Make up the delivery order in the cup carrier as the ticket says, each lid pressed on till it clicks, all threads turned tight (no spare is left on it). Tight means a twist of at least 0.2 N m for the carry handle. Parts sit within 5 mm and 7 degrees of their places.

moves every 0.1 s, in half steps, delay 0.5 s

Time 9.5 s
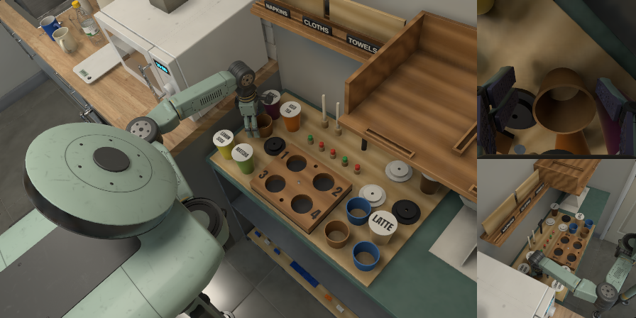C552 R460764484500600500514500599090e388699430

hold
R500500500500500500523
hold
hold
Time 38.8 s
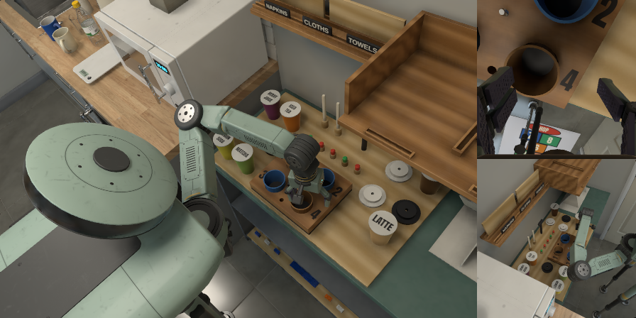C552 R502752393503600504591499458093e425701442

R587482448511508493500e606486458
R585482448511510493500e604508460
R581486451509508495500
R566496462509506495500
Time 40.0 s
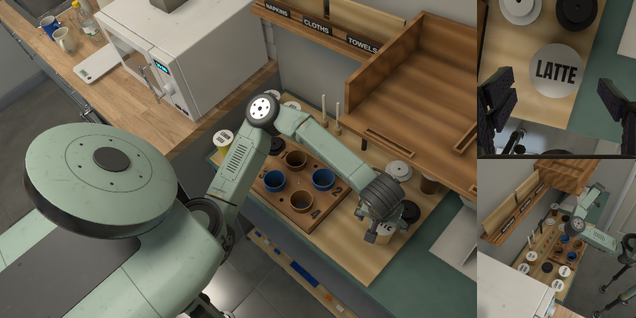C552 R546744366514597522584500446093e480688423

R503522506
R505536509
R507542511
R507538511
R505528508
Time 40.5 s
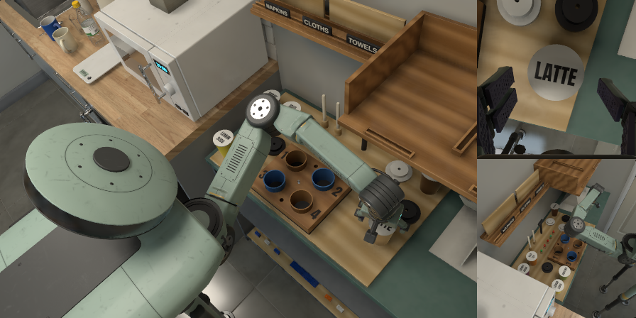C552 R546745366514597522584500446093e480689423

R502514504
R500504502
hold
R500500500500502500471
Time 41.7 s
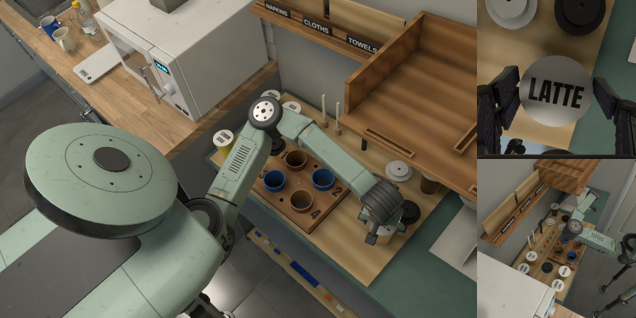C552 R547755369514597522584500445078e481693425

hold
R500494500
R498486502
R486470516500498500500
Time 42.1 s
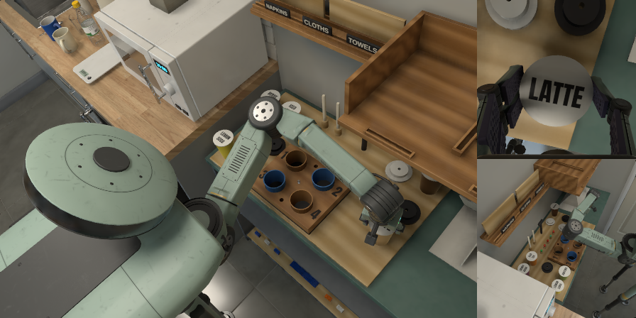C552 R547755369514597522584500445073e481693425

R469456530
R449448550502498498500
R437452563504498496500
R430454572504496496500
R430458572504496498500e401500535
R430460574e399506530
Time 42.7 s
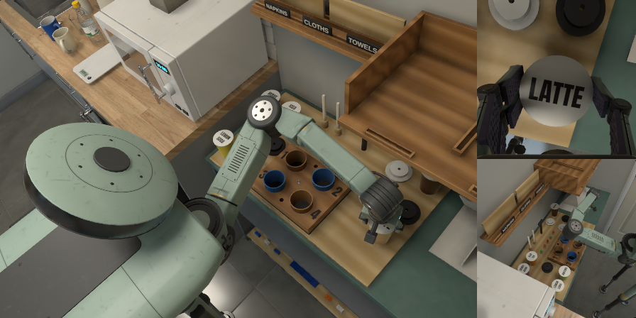C552 R546752370514597522584500445072e479692426

R428464579502496500500
R429468582
R433472584500496500500
R435478586
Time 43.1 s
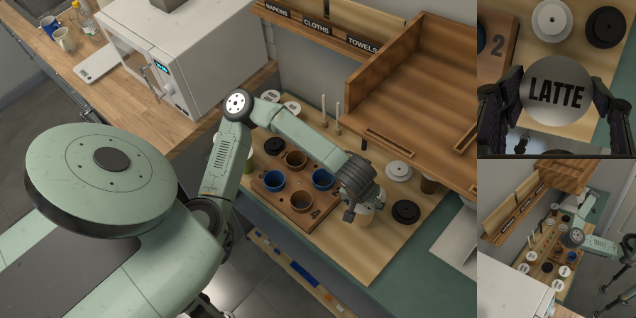C552 R534743383517596523585498447072e461688433

R436482590500496502500e395510498
R438488592498496504500e396496486
R440490591498496504500e408504484
R442494591498496504500e420516485
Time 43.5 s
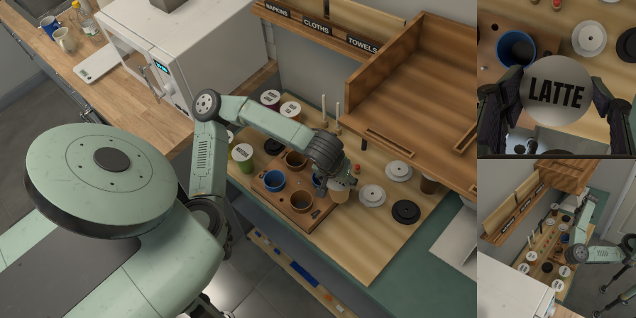C552 R520735399518595525586497449072e440691439

R444498589498496504500e421496475
R454508572498496504500e437494477
R469512548e460502486
R485518524
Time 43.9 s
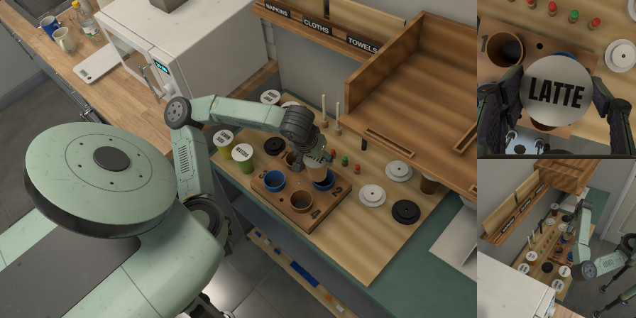C552 R507732417516596524587498450072e417693439

R495516509
R500510498
hold
hold
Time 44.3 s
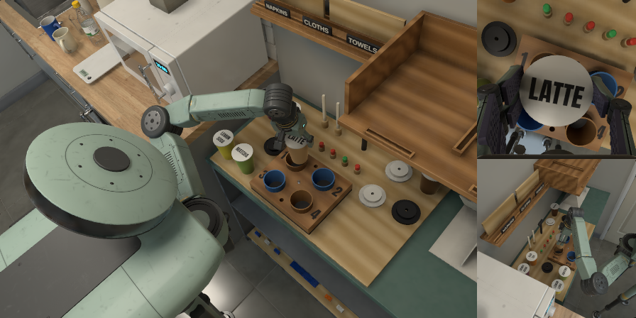C552 R496732435513597523588499453072e402694435

hold
R500512500
R498530500
R498548500
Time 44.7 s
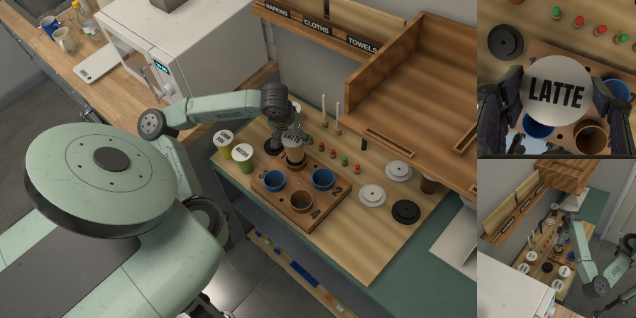C552 R494735438512597523588500453072e399696435

R498558500
R500560500
R500552500
R500534498
R500520500500500500520
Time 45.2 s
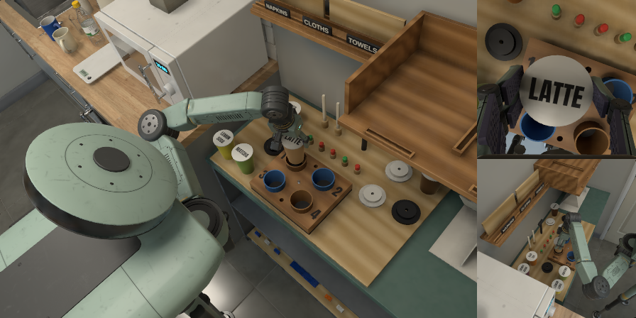C552 R494738438512597523588500453072e399698435

R498508500
hold
hold
hold
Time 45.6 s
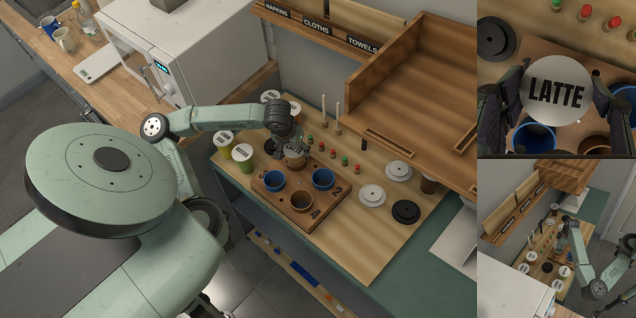C552 R494750438512597523588500453072e398703436

hold
hold
hold
R500492498
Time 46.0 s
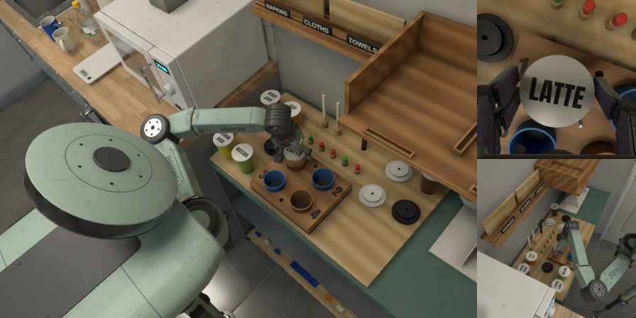C552 R494753438512596523588500453087e397705436

R498482496
R497468492
R495460494
R497464508496496500500
R498478532492490501500
R499490563488484501500
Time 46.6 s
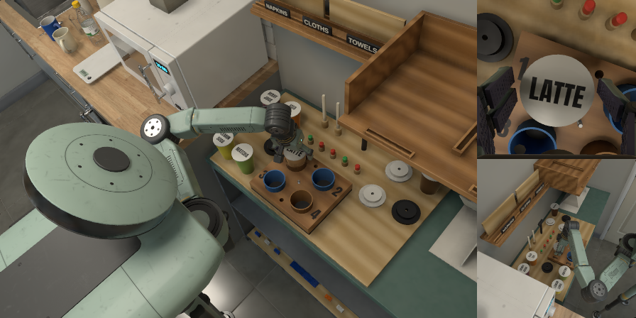C552 R494753438512597523588500453093e397704436

R502498586486478502500
R503500598486476502500
R503502602486474504500
R501504602486474504500
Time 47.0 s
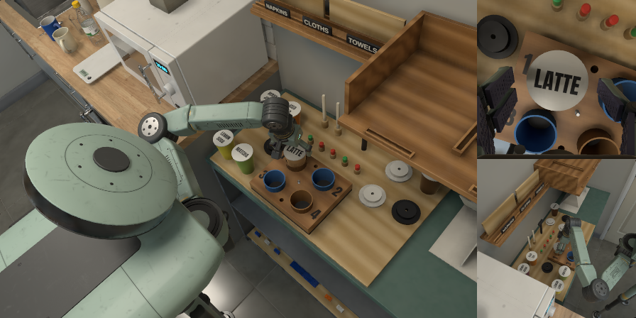C552 R493745437512597523589500454093e397701435

R504506604486474504500
R503506602489476505500
R503506596489476505500
R505510576492480505500
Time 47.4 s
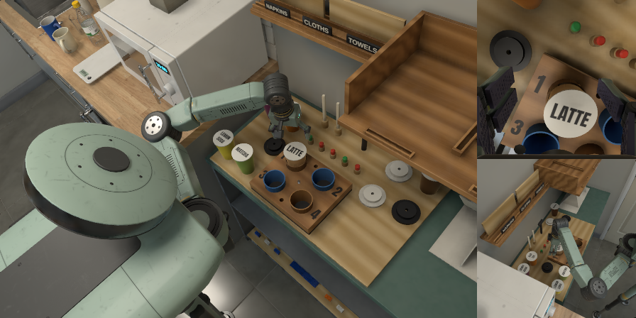C552 R493744453508599514594497467093e400702437

R504516552494486505500
R503520524
R501518510
R500512502
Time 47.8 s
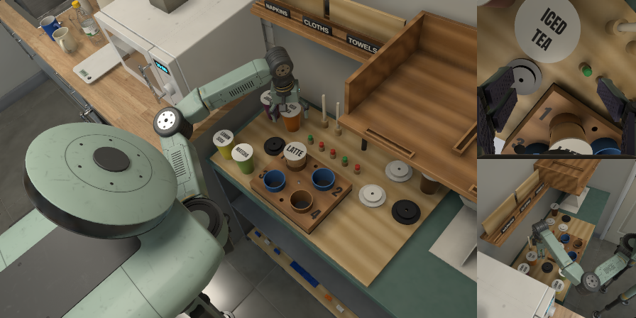C552 R494745474503600505599497484093e409703440

hold
hold
hold
R500512500
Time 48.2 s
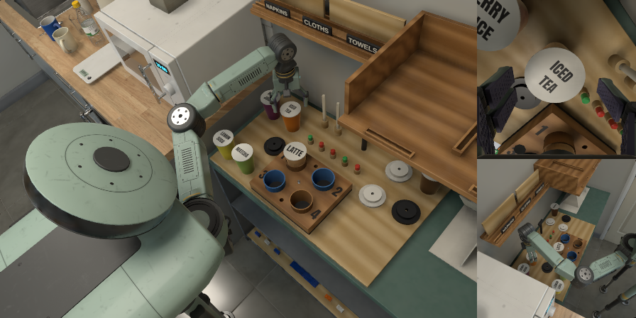C552 R495748486500600499600500495093e418704442

R500522498
R498528498
R498524498
R498516498
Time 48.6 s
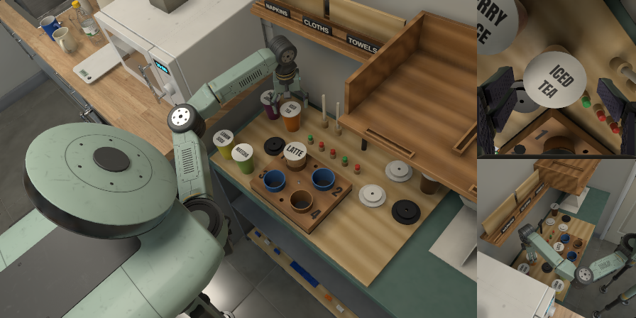C552 R495749486500600500600500494093e417704442

R500506500
hold
R500500500500500500471
hold
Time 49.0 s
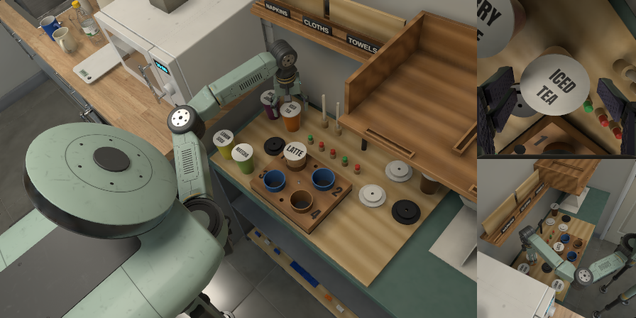C552 R495754486500600500600500494093e417706442

hold
hold
hold
hold
hold
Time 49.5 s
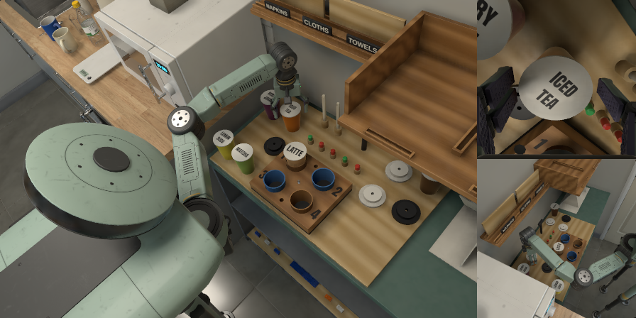C552 R494755486500600500600500494092e416707442

hold
hold
hold
R500494500
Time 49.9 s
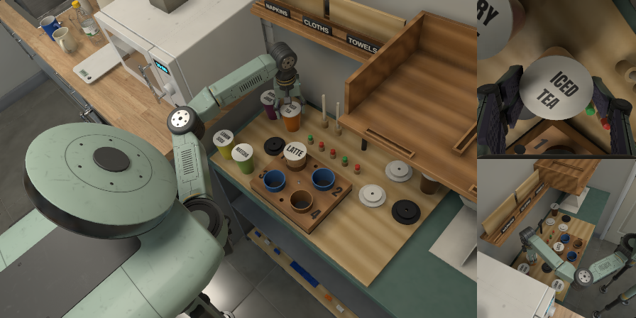C552 R494755486500600500600500494073e416707442

R502486498
R508468483500502500500
R516454464500504498500
R529444438502508498500
R535448422502508498500
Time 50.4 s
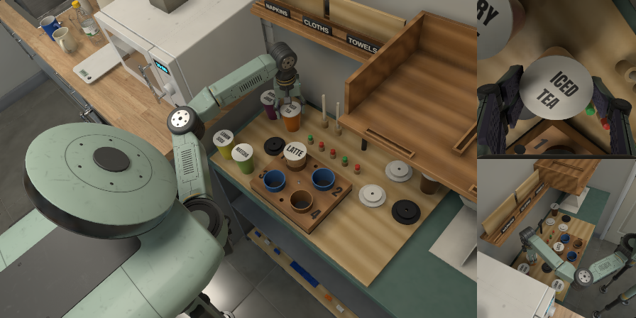C552 R494755486500600500600500494072e416707442

R542452409502510498500
R540456409500510498500
R542460407500510498500
R540464407500510498500
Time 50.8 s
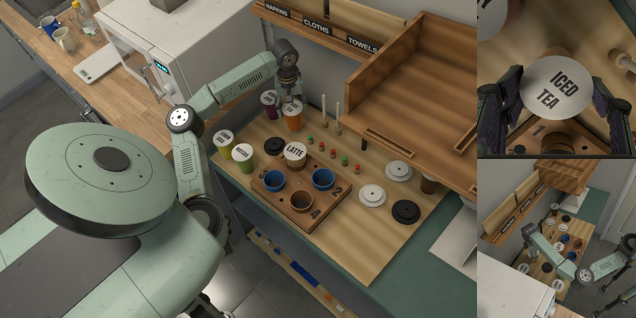C552 R497748481501600500600499493072e416705442

R537468403500512498500
R531470400498512498500
R524476395498512500500
R516482396498510502500
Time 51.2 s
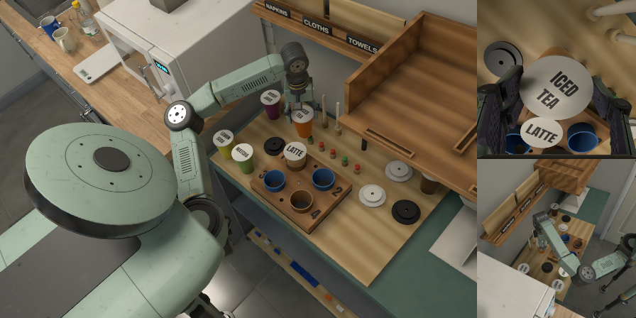C552 R505739462502600502599498486072e417699441

R508490394498510504500
R504494397496510504500
R501504419498508504500
R500514448498506502500
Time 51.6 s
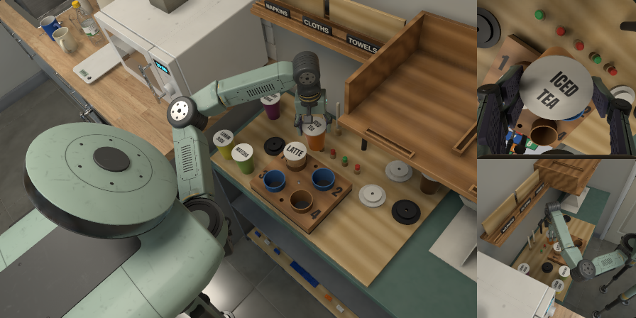C552 R512733442504600501597497478072e421695440

R499518472
R501516490
R500510500
hold
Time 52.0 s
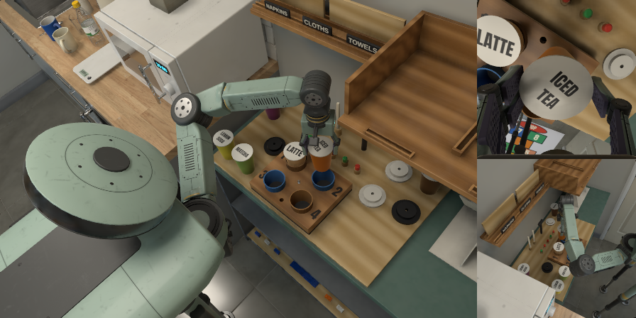C552 R513731421501600501596499471072e426691439

hold
hold
R500512500
R500530500
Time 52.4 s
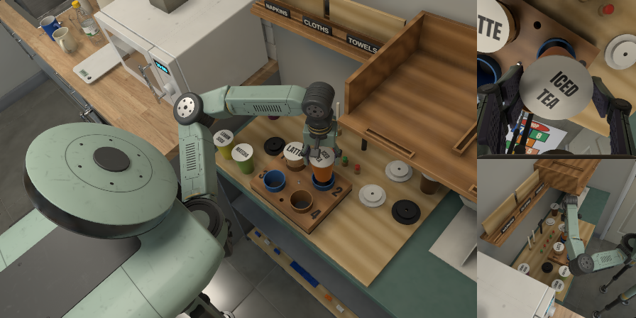C552 R513735415500600500595500469072e428691440

R500548500
R500558500
R500558498
R498552498
R500534500
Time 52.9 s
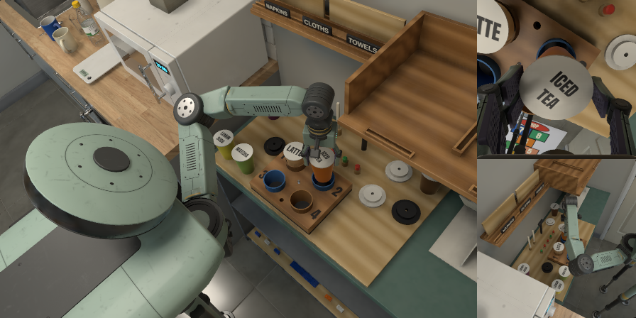C552 R513736416500600500595500469072e428692440

R500522500500500500520
hold
hold
R498500500
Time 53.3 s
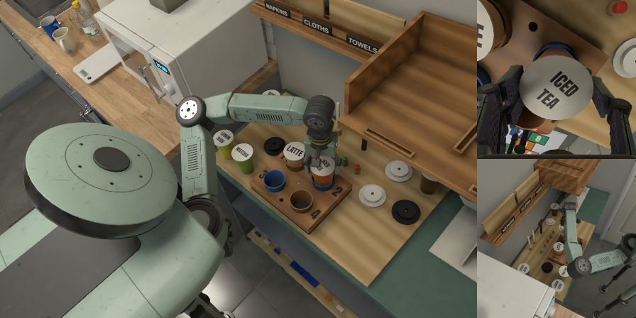C552 R513748415500600500595500469072e427698442

hold
hold
hold
hold
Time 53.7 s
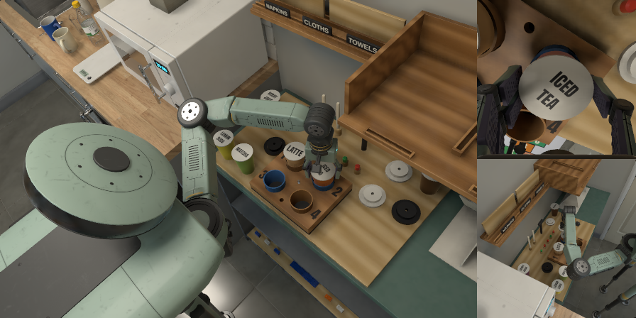C552 R513753415500600500595500469078e427700442

R500478500
R498458502
R481454512
R459464525500498500500
R432476542500496500500
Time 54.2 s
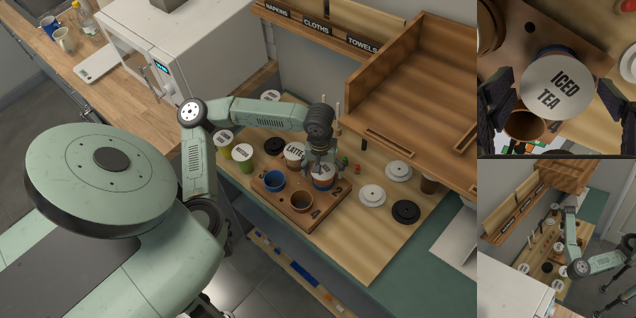C552 R513753415500600500595500469093e427700442

R413484552500494500500
R404492557498494500500e395512476
R404496557498494500500e393486460
R404498557500494502500e398486455
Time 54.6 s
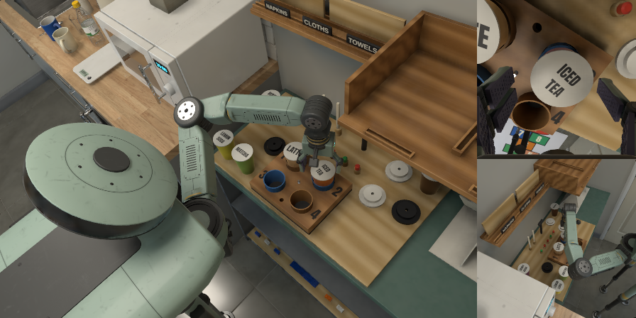C552 R510746417500600500595500469093e425698441

R404496557500494502500e411502458
R404498557500494502500e419514459
R402498561500492502500e417490445
R404498557500494502500e427486444
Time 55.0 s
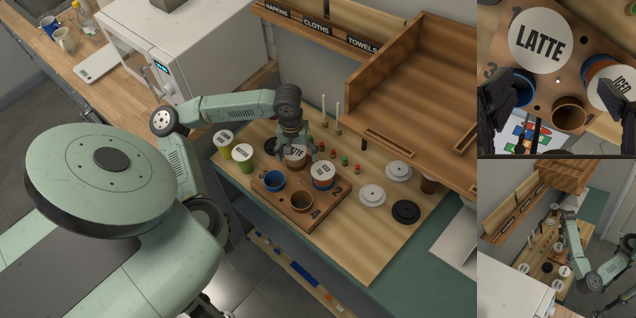C552 R493743428501600499596499473093e407699438

R402498559500494502500e436500449
R402502559500494502500e443516456
R404502559500494502500e450498451
R406502557502494502500e458482448
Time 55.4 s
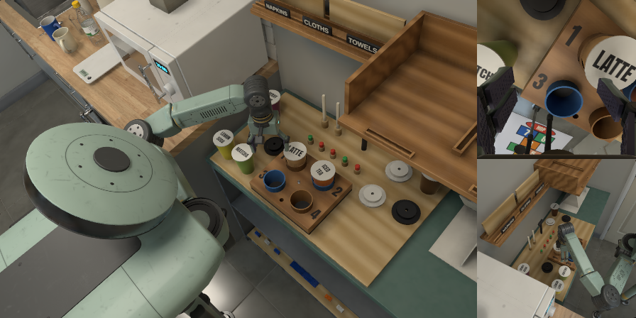C552 R473742440501600499597499477093e387699429

R406504555502494502500e463490454
R423510545500494502500e473506471
R445516532500496500500e482514484
R474520517
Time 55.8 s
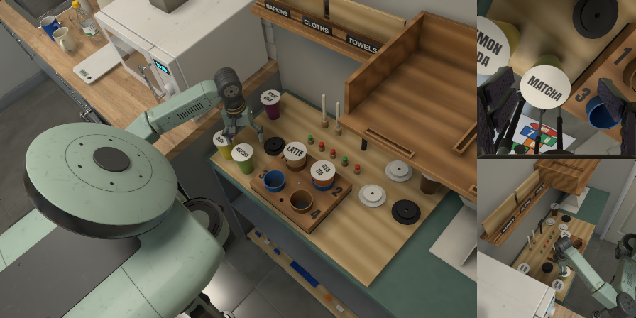C552 R453742453501600499598499481093e373699419

R493518507
hold
R500504500
hold
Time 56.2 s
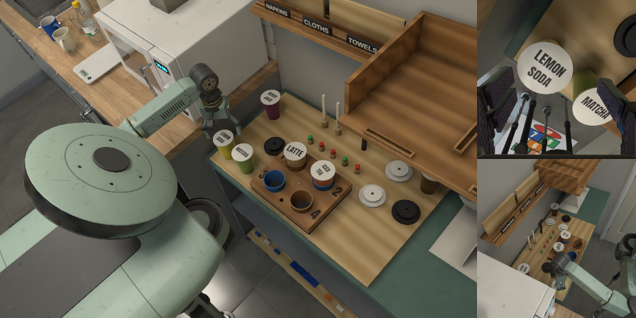C552 R435743463500600499599499485093e365698410

hold
R502516498
R501532494
R500542496
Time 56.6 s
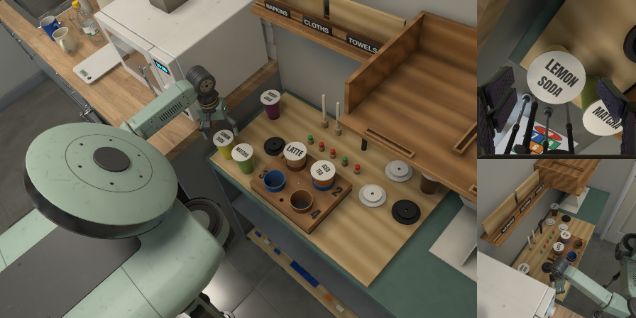C552 R433746465500600500599500486093e363700409

R500538498
R500524500
hold
hold
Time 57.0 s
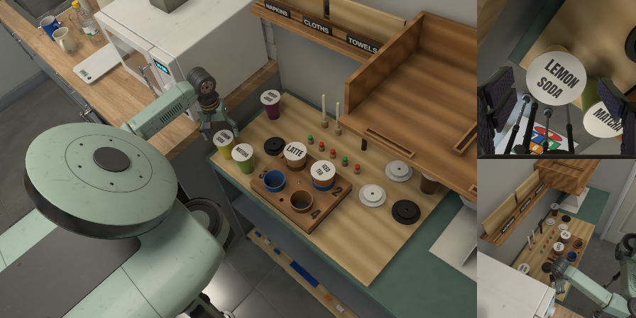C552 R433749464500600500599500486093e363701409

R500498498500500500471
hold
R500500500
hold
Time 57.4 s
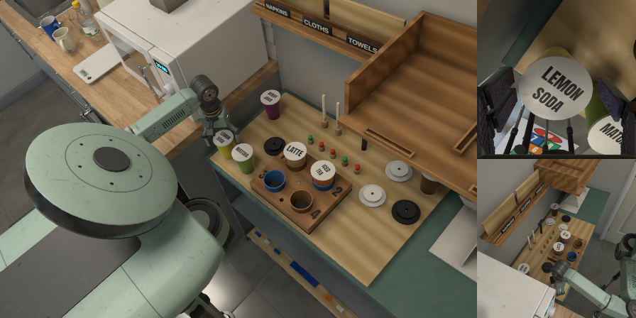C552 R433755464500600500599500486093e362705409

hold
hold
hold
hold
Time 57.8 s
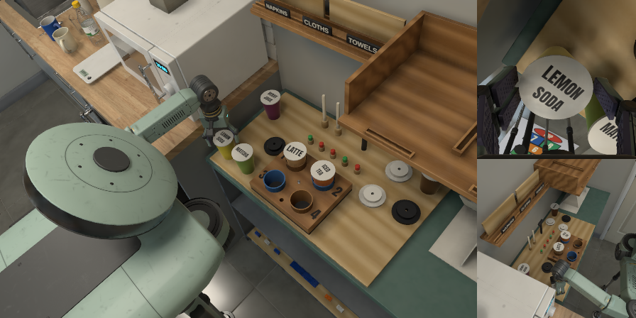C552 R433755464500600500599500486081e362705409

hold
hold
R500494500
R502484500
